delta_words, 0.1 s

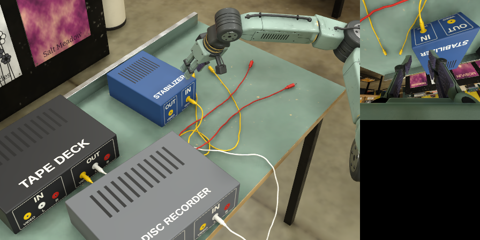R 32 892 1141, -36 86 36, -83 -12 -54, 40. Base. Camera 1038, -1 70 72, 100 1 0

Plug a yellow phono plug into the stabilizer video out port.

R right 26 down 3 away 48 tipaway 1 cw 3 tipright 1 B500500500
